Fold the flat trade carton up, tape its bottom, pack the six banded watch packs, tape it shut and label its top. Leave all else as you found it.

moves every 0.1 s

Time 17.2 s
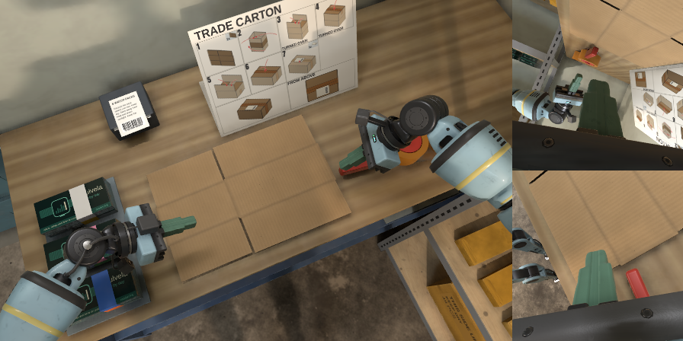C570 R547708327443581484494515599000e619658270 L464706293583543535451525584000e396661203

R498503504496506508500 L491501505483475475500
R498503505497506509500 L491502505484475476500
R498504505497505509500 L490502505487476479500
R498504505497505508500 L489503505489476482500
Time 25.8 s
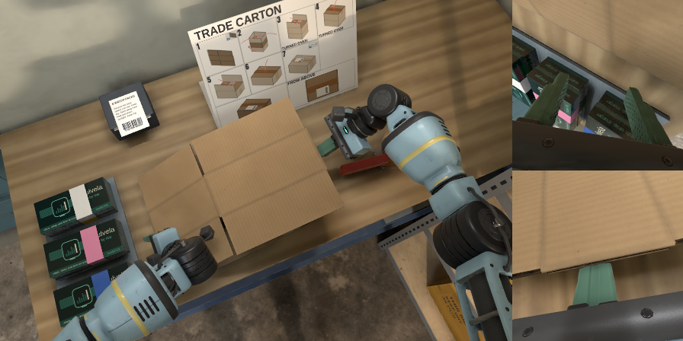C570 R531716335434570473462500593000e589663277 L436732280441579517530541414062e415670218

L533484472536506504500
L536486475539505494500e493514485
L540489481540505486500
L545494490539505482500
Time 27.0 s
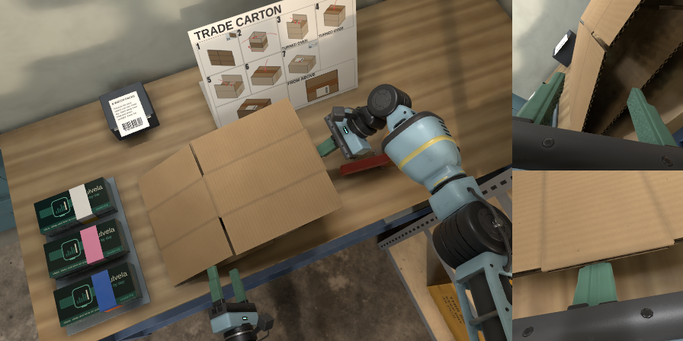C570 R531716335434570473462500593000e589663277 L479725270472517594553585500070e422689209

hold
L494500514
L489500526500499500485
L488500528
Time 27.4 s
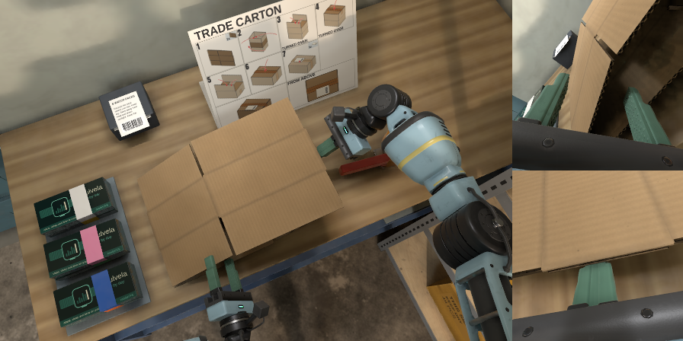C570 R531716335434570473462500593000e589663277 L477725276472517594553585500061e422687210

L491500523e497492506
L492500519e498492506
L494500516500501500460e498494504
L496500510500501500460e499496502
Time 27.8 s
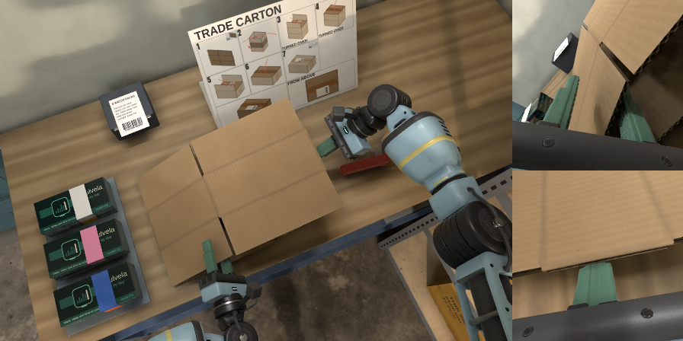C570 R531716335434570473462500593000e589663277 L473725285472517594553585500033e421684212

L498501503500500500460
hold
hold
hold
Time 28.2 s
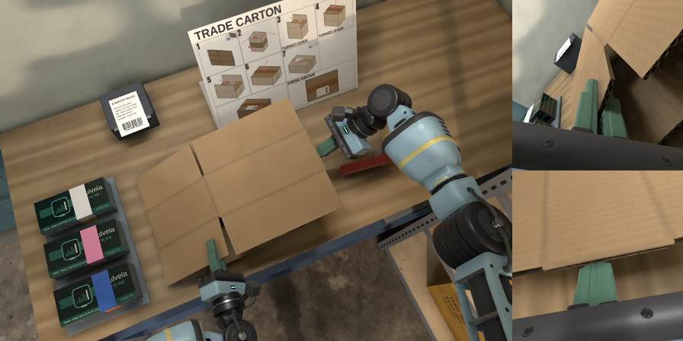C570 R531716335434570473462499593000e589663277 L472725285471516594551586501003e421684212

R501499501
R511489505502500495500
R519478509504500490500
R503480505505500488500
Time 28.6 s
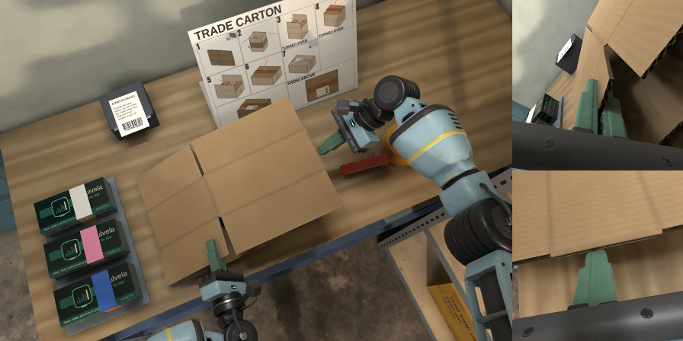C570 R535712337439575475462500593000e593660278 L472724285471515594550587501003e421684213

R479491498505500488500e498488504
R466504492505500488500e490493504
R466510490505500489500e486497503 L499500499500500495500
R474503491503500493500e489498502 L493491497502500491500
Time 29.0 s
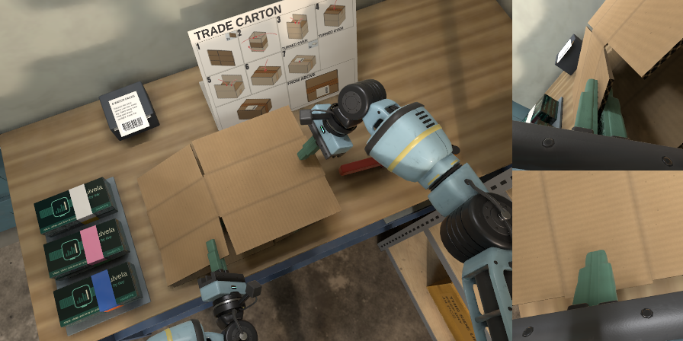C570 R522712333455587482462500592000e590657279 L472724285471515595552586502003e421684213

R482491494e494496502 L487481495506499486500
R485482495e497493502 L484478494508498482500
R483479493e496491503 L484480494510497480500
R480478492 L484482493511497479500
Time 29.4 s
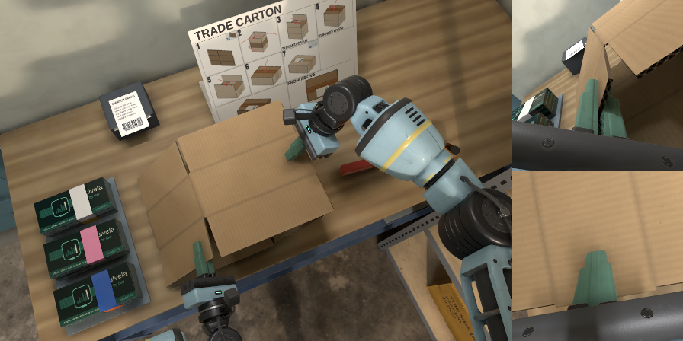C570 R515704331456588482462500593000e588654280 L465715283472510595571569514003e413682208

R477478491 L484482492512496478500
R474479490 L482483492513496476500e487502483
R472481488 L479485491513496475500e486501483
R469483487 L477488491512496475500e485501480
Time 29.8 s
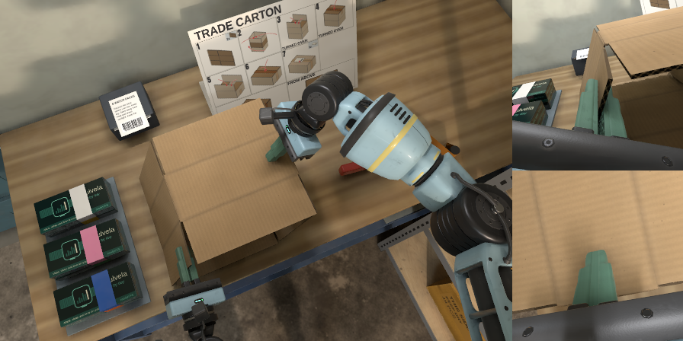C570 R504695326456588482462500593000e583650281 L457708279468503595588537529003e407683200

R468487487 L476492490512497475500e486500478
R467491487 L476495490511499474500e485498477
R468496487 L476497490510500475500e484497477
R470501488 L478501491509500477500e486497478
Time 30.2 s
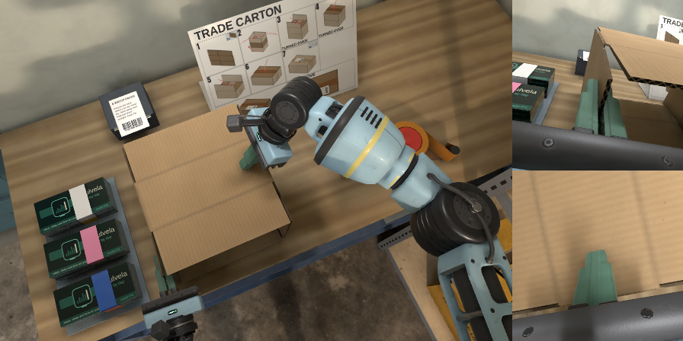C570 R489692320456588482462500592000e574648281 L446706275467499594594499533003e401682190

R473502490 L480503492507500479500
R477504491 L483504493506500482500
R484505493 L487505495505500487500
R501501501 L501501501500500499500
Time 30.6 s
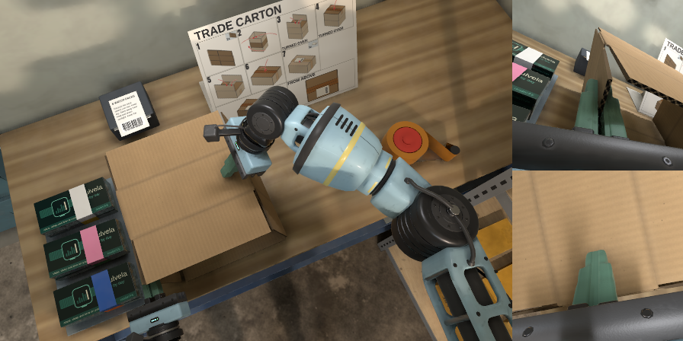C570 R481693316456588482462500592000e567649279 L440707272466498594591476533003e397682183

R520496509503501498500 L515497506495500510500
R534493515514504488500 L522496509493500514500e510502520
R541491518526507478500 L521497509493501514500
R542488517533511477500e530468504 L514499505495501510500
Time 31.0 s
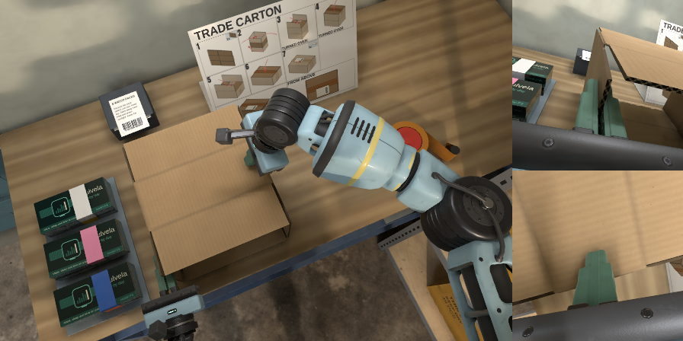C570 R496690323476596510468483593000e576643281 L449706276466500594594499534003e401683190

R543487516535513482540e533472502
R542491509533513491540e537483500 L501501500
R539498498530511499540
R536503489525510507540
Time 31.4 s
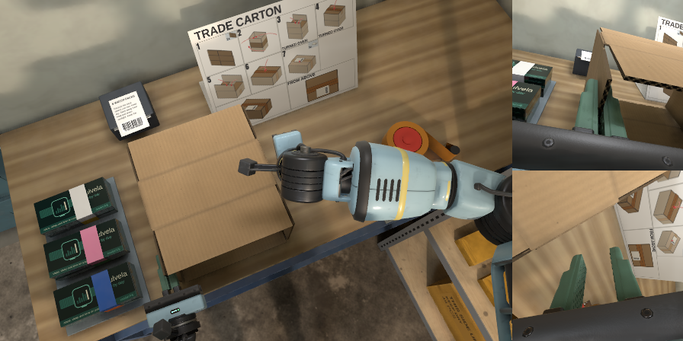C570 R514688325491582557481443580035e592635281 L449706276467499594594501533003e402683191

R534504483521511514540
R533507480518512519538
R533508479515513524500
R532507479512514527500
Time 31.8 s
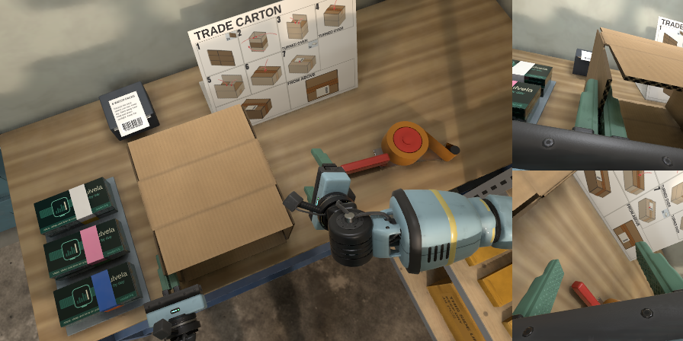C570 R529691316482561577517424563080e613644276 L449706276466499594594501534003e402683191

R531507479510514529500
R522509477508512530500
R512512475506511531500e521527481 L500500500
R500516473505508533500e509530485
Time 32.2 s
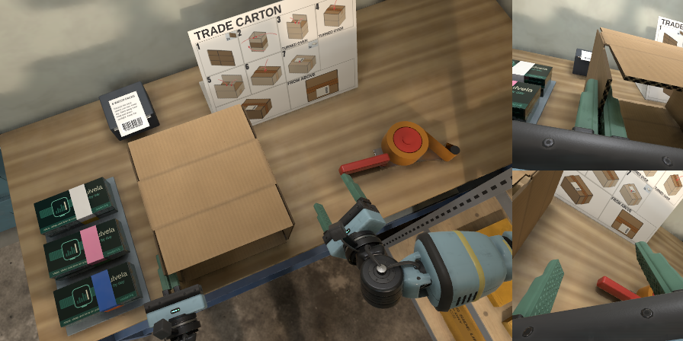C570 R537695306473541587560436548080e627656266 L449706276467500594594501533003e402683191

R488518471504505534500e500535488
R479519471503503535500e491540489
R474515474503502536500e485541489
R468511479505501537500e478542490
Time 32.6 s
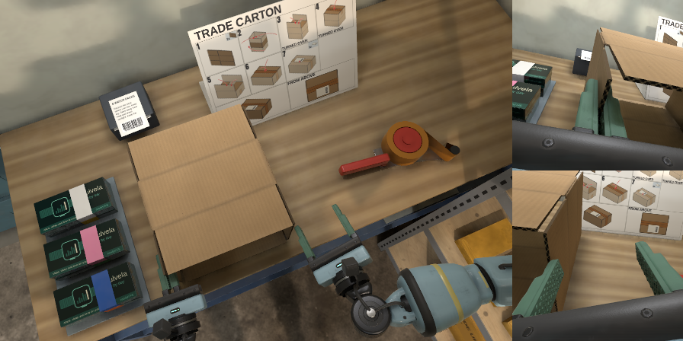C570 R528703294461519590587475543080e624672261 L449706276467500594594501533003e401683191

R462507483507499538500e469542491
R471502490506499527500
R488500496503499511500
hold
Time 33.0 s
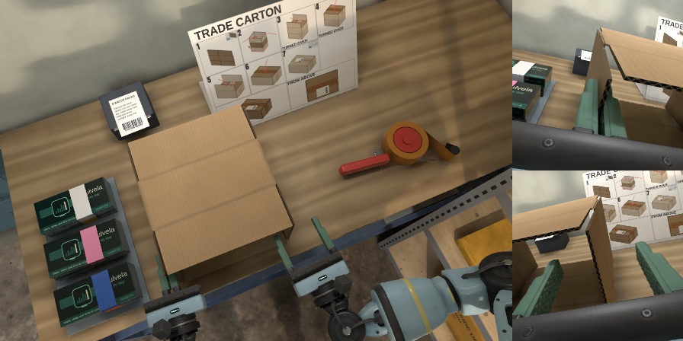C570 R518704290458500591591500542080e614685258 L449706276467500594594501533003e401683191

hold
R495500512
R490500523500500500470
R490500526
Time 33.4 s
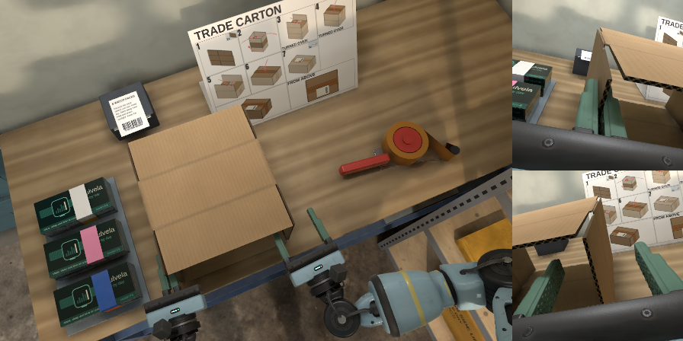C570 R516704297457500590590500543070e613684260 L449706276467500594594501533003e401683191

R492500523
R493500519e493494507
R494500516500500500460
R496500510500500500460
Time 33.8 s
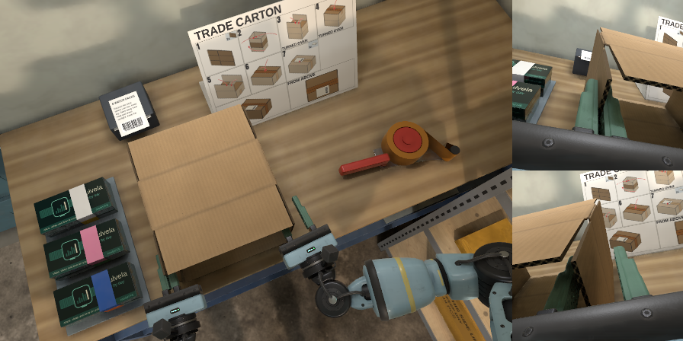C570 R513704305458500591591500542029e610682262 L449706276467500594594501533003e402683191

R499501503500500500464
hold
hold
hold
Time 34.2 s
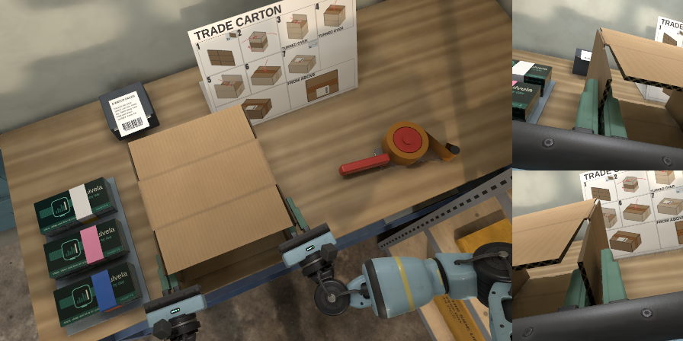C570 R513704305458499591591500542007e610682262 L449706276467500594594501533003e402683191

hold
hold
R502497501499500499500 L499497500499501499500
R505481503494499497500 L500482499494507497500
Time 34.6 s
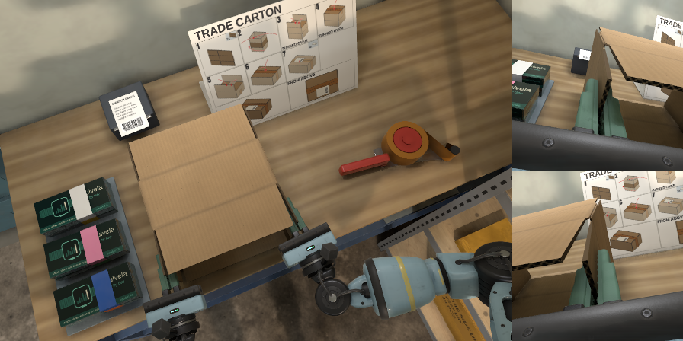C570 R513703305457502590590500543003e610682262 L449705276469502595595500531003e401683191

R509463506488497495500e520468511 L502464498489513494500
R512454507485496493500e523456513 L503454498487518491500
R513455508484497493500e522454511 L503454498486520489500
R513459509483497492500e518454509 L504458499486518488500
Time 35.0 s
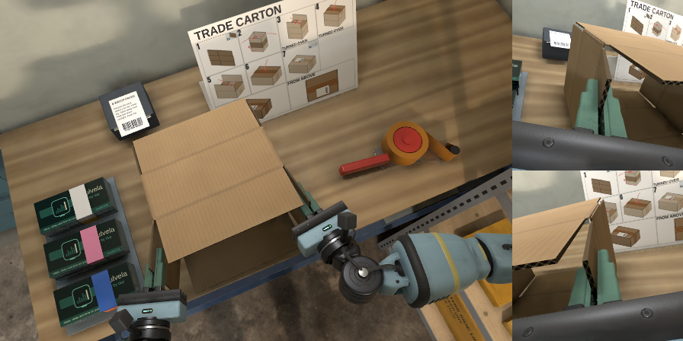C570 R517684307452527583587503549003e619665267 L451687275498525597599490505003e388664184

R512463510483497492500e515455507 L505464500485514487500
R512467511483497491500e511457505 L506467501485510488500
R512469513482498490500e506459505 L509469502484504488500
R512474514481498489500e501463505 L511473503482499489500
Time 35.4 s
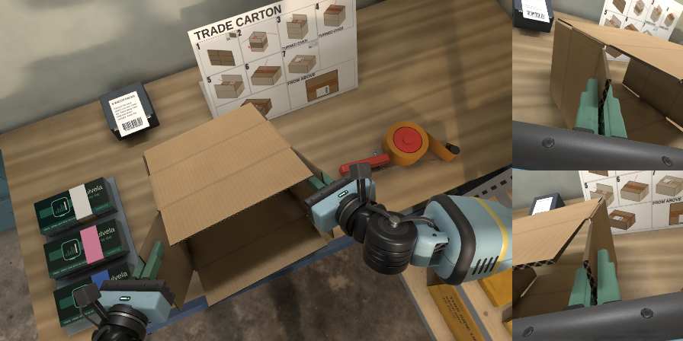C570 R521670311453555569585506553003e624647270 L455674276515547587596471499003e383647182

R512478516479498488500e495471506 L512478504479497490500
R512480517477498487500 L513480505477496489500
R512487518475496487500 L513487504476496487500
R512494518474494488500 L512494504476496487500e511481522
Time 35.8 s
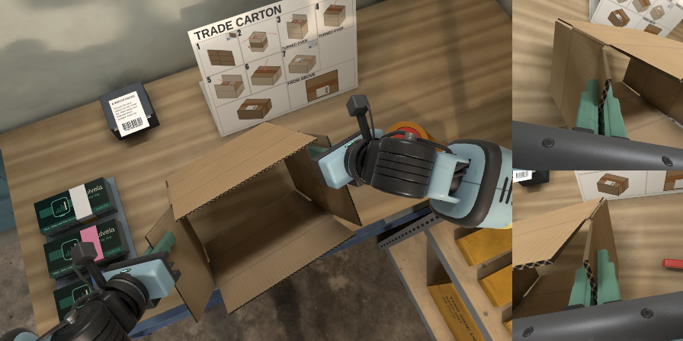C570 R525664318461583541582511556003e620635273 L461667278523571567588456517003e387636194

R512502515475491488500 L509502504478493486500
R511508511477488488500 L506507503480490485500
R511515506478486488500 L503514502481488485500
R510517502479484489500 L501517501483485486500
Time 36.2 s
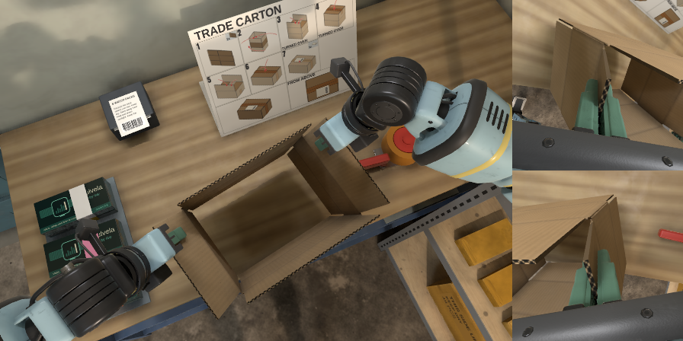C570 R528667321469595507575519563003e609633277 L464670280532581550574446540003e391635201

R511519498481483491500 L501519500484484489500
R512519494483482493500 L502518500486483492500
R512514489488482495500 L503512497490482495500
R512506484495482497500 L503505494496483498500e502495503
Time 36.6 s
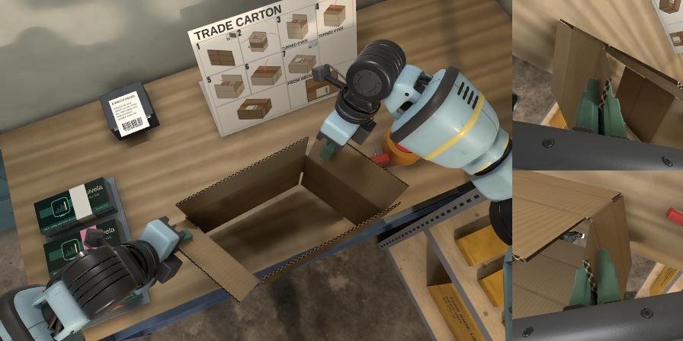C570 R532674319480596478560530574003e599636280 L466677280533585541553447566003e393638204

R509500483499484499500 L501501494499484500500
R505499485500485499500 L498500497500486501500
R502500488499487499500 L495500501500488501500
R501501490499489499500 L494500503500490500500
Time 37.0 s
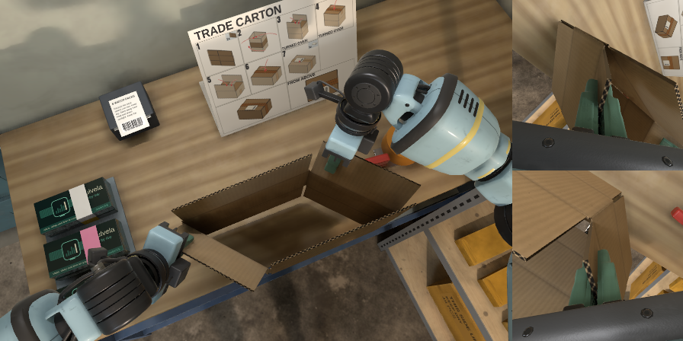C570 R533674312486596474543529586003e601636280 L467678279523585547537448577003e393636205

R502501497499496499500 L497500501500496500500
R503500506499504499500 L499500499500504501500
R504500512499509500500 L501500498500510501500
R504500515500513500500 L502500498500514501500
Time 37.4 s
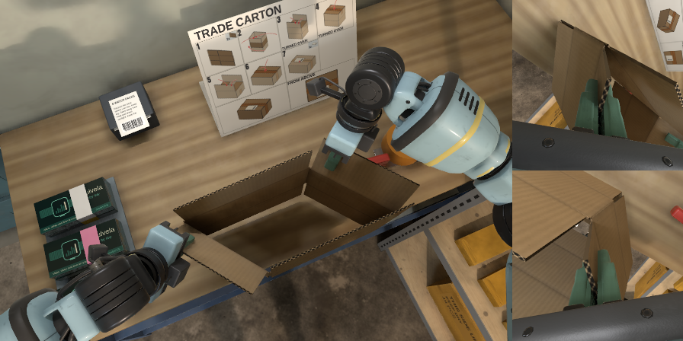C570 R534674314484595475550530581003e601637280 L467678278527585545544448573003e393637205

R504500518500515499500 L504500497500516500500
R504500518500516499500e499495500 L505500496500516500500
R504500517501516499500 L505500497500516501500
R504499517501515499500 L506499497500516501500
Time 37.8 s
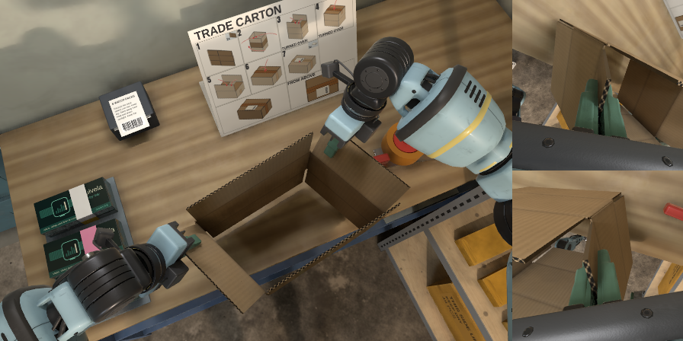C570 R534674321478595479568531567003e601636280 L471678278538585537560447560003e393638205

R504500515501513499500 L506500497500514501500
R504500512501511499500 L505501497499512502500
R504500509501508498500 L503500497499508502500
L500500497499504501500
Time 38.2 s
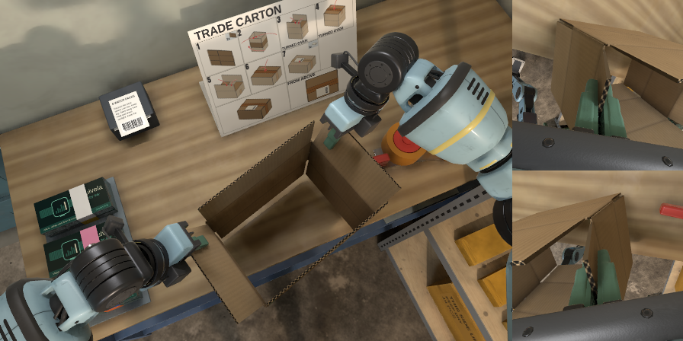C570 R534675325475595482577530557003e601636280 L474678277543585532568447551003e395639207

hold
hold
hold
B504503499
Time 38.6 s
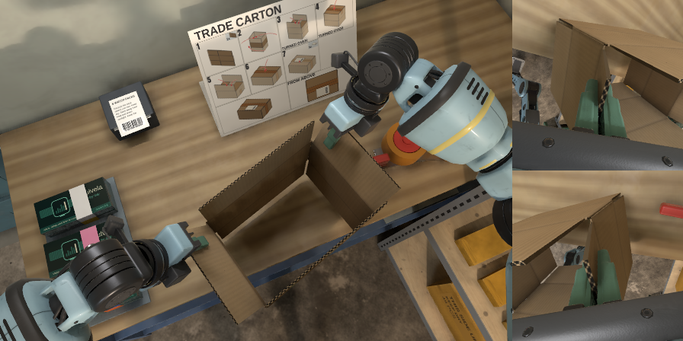C570 R534675325475595482577530556003e600636280 L474678277543584532568446551003e394639207

B513510497
B525518494
B535524492
B541528491
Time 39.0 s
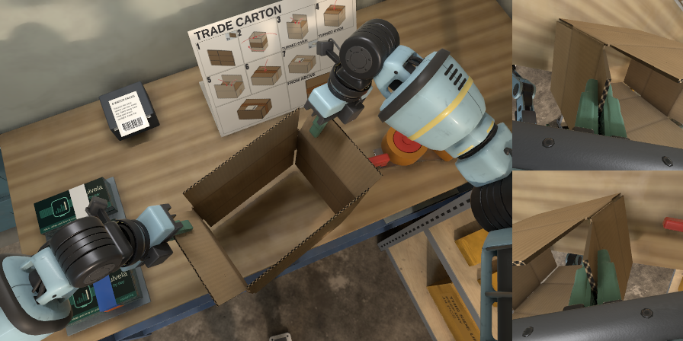C570 R525674333475595483578530555003e593636285 L464678286544584531569446549003e386639216

B543530490
B541529490
B534524492
B525517494
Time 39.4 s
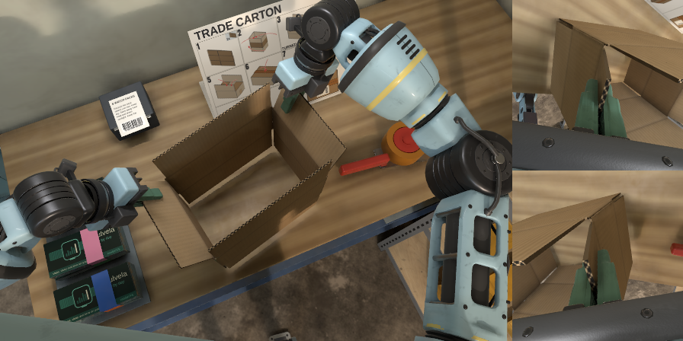C570 R512675346475595483579530553003e578636296 L450678301545584530570446547003e370639232

B513509497
hold
hold
hold
